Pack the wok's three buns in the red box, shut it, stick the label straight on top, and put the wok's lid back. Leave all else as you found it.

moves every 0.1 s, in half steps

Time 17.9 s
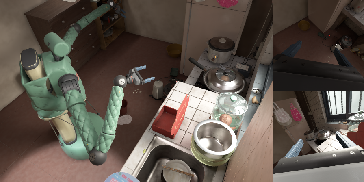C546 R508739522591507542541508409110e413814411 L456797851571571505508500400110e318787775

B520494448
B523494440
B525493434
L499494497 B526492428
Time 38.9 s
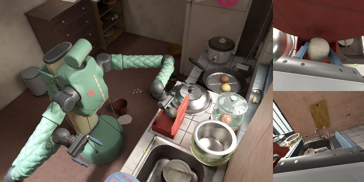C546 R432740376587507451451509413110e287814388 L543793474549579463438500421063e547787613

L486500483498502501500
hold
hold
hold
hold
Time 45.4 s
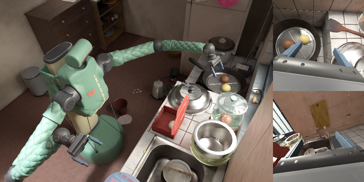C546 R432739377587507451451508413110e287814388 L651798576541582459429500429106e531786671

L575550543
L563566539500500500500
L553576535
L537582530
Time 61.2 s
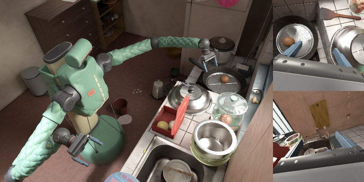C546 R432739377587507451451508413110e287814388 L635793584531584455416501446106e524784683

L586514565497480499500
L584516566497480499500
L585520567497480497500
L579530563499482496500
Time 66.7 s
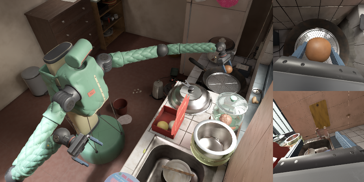C546 R432739377587507451451508413110e287814388 L680816602537583458424501435074e538788655

hold
hold
L497496503
hold
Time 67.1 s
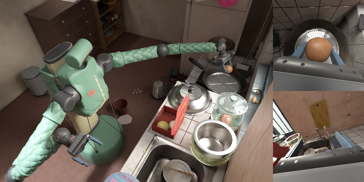C546 R432739377587507451451508413110e287814388 L680815602537583458423501436074e538787655

hold
hold
L496496501
hold
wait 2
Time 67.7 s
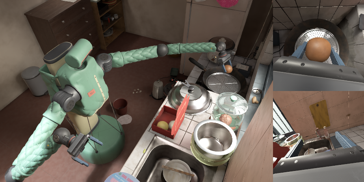C546 R432739377587507451451508413110e287814388 L680815603537583458423501436074e538788655

L482490491500502500500
L466484479500504500500
L443476468502508499500
L425470457502512499500
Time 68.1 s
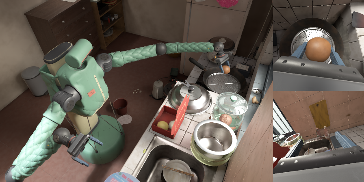C546 R432739377587507451451508413110e287814388 L671812597535583457421502439074e535788661

L412466448502514499500
L409464445501514502500
L407466446501514502500
L407466446501516502500
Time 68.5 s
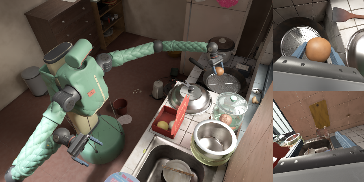C546 R432739377587507451451508413110e287814388 L652805586531584455415503447074e530788672

L405464444501516502500
L406464444503516501500
L408464443503516501500
L409464445501514502500e496492508
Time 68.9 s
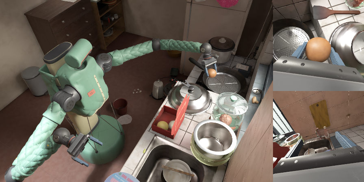C546 R432739377587507451451508413110e287814388 L633799574525585453410503457074e527787678

L406462444501514502500e496486508
L406464444501516502500e499492503
L404466443503516501500
L406468444503516501500
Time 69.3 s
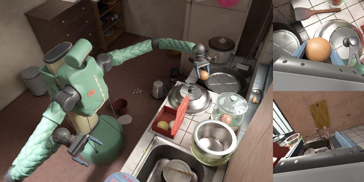C546 R432739377587507451451508413110e287814388 L613792562520586452406504467074e525785680

L410470443500518500500
L409472439501520502500
L408476435503520501500
L411482432503520501500
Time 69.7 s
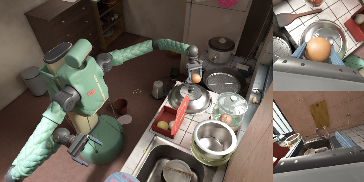C546 R432739377587507451451508413110e287814388 L593787548513586451402504481074e527784678

L414486433503522501500e522496464
L413490431503524501500
L414492429503526501500
L416496426503528501500
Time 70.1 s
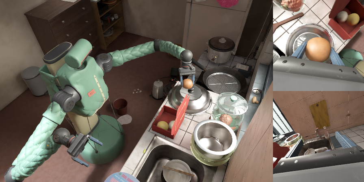C546 R432739377587507451451508413110e287814388 L575786532503588452400503499074e531784670

L419500425503528501500
L419504423504528501500
L423508424504528501500
L424510421503530501500
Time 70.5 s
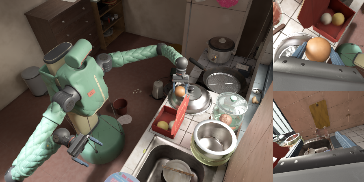C546 R432739376587507451451508413110e287814388 L558787515493589455402503520074e538786656

L427514423503532501500e528506417
L429516424504532501500
L431514428504530501500
L434514431503528501500
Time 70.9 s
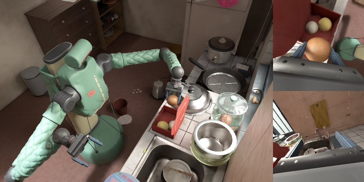C546 R432740376587507451451509413110e287814388 L543791498483590461409501542074e543787639

L452508448503522501500
L468504466501514502500
L483500487500506500500
hold
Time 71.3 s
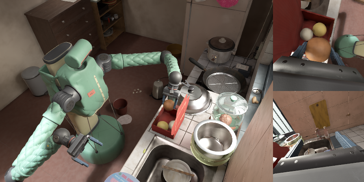C546 R432739376587507451451508413110e287814388 L537793492479591464414500550074e545788629

hold
hold
hold
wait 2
L502498506
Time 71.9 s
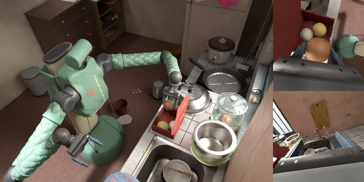C546 R432739376587507451451509413110e287814388 L537793492479591464414500550074e545788629

hold
hold
hold
L498510501
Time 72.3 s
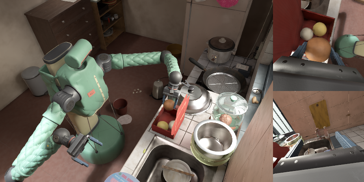C546 R432739376587507451451508413110e287814388 L537793492479591464414500550074e545788630

L497526497
L498548494
L498566492
L496574493
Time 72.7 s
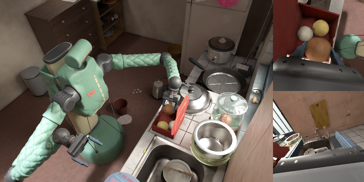C546 R432739376587507451451508413110e287814388 L537805490479591464414500550074e544793630

L496568495
L497564499
L499562503
L499552503
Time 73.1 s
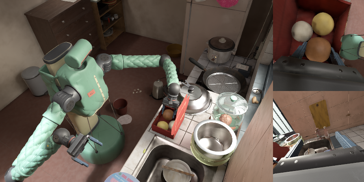C546 R432739376587507451451509413110e287814388 L537820489479591464414500550074e543800631

L501540502
L501526502
L499520503500500500515
L499510503
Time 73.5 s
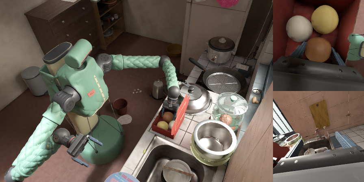C546 R432739376587507451451508413110e287814388 L536826489479591464414500550088e542804632

hold
hold
L499498503
Le501496497
hold
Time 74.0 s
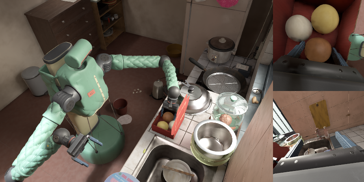C546 R432739376587507451451508413110e287814388 L537826489479591464414500550089e542804632

hold
hold
L501482502
L501460502
L499430503
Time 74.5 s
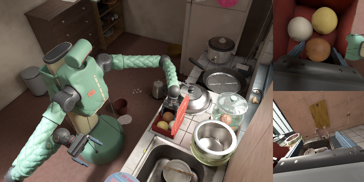C546 R432739376587507451451508413110e287814388 L537824489479591464414500550089e543802632

L499410503
L502396506
L507394510498500501460
L523402526496500501460
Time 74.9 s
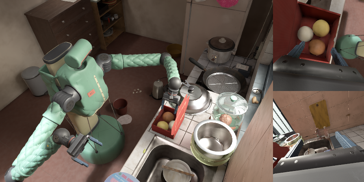C546 R432740376587507451451509413110e287814388 L537802490479591463414500550089e545793630

L540414546497500503460
L554438565497500503460
L566458574495500504475
L571472578495500504500e487494557
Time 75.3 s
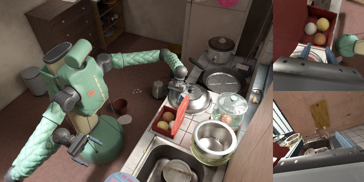C546 R432739376587507451451508413110e287814388 L546789500477589461414500550049e543788639

L573478577494500502500e487494550
L572482561494500502500e490496535
L575484539495500504500
L579490504
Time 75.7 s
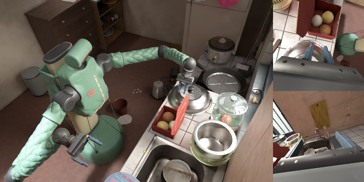C546 R432739376587507451451508413110e287814388 L565784515475587457414500550032e541787648

L574496474
L559498466
L538496473499500498500
L517496488
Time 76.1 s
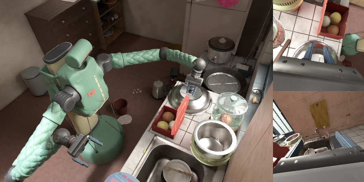C546 R432740376587507451451509413110e287814388 L578784509474586457414499551032e543786638

hold
hold
hold
L500498500
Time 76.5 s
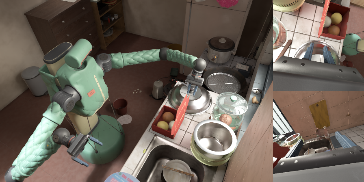C546 R432739377587507451451508413110e287814388 L578784509475586457414500551032e544786638

hold
hold
R499494503499500498500
R501490502499500496500
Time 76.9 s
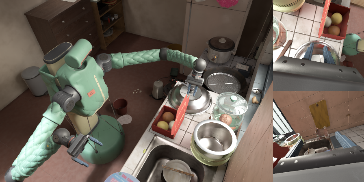C546 R432739376587507451451509413110e287814388 L578784508475587457414500551032e544786638

R502486499500500494500
R502482499499500492500
R504478499501500489500
R504474499500500487500
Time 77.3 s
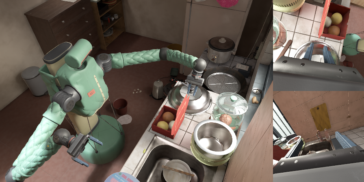C546 R433736375587502451451512414110e288814388 L578784508475587457414500551032e544786638

R506470498500498485500
R505466496501498483500
R505464496500498479500
R508460498499498477500
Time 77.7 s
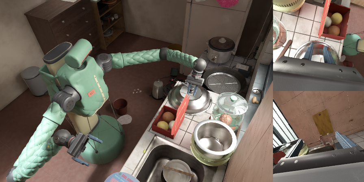C546 R434730374587491452454518413110e290815387 L578784508475587457414500551032e544786638

R508458498499496477500
R506452500498494475500
R507450502498494475500
R508450506496492474500e524500490
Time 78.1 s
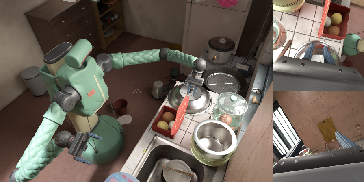C546 R436721373586475455461525411110e295816385 L578784508475587457414500551032e544786638

R507448508495490472500e522500491
R507450510496488474500e526502490
R507446515495486472500e530502488
R508446518494486475500e529502486
